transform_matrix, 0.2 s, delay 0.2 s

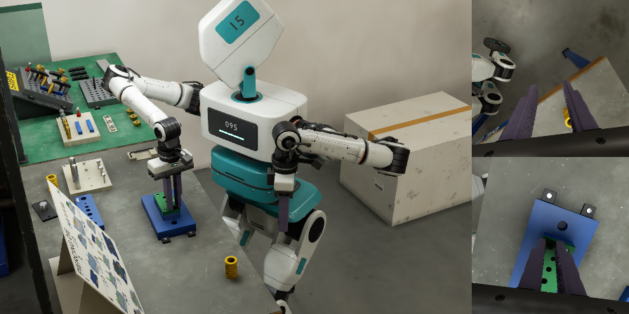R 383 -38 927, 0 0 -100, 95 -30 0, 17. L 350 350 1018, 1 0 -100, 84 55 1, 39. Base. Camera 1433 1108 1994, -66 -56 -51, -64 77 -2
right matrix: 0.299 0.954 -0.001 0.383 0.954 -0.299 -0.003 -0.038 -0.003 0.000 -1.000 0.927; gripper: 0.017
left matrix: -0.547 0.837 0.005 0.350 0.837 0.547 0.003 0.350 -0.001 0.006 -1.000 1.018; gripper: 0.039
base: 0.000 0.000 0.000

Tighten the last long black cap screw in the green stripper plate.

right matrix: -0.593 0.805 0.001 0.383 0.805 0.593 -0.002 -0.038 -0.003 0.000 -1.000 0.928
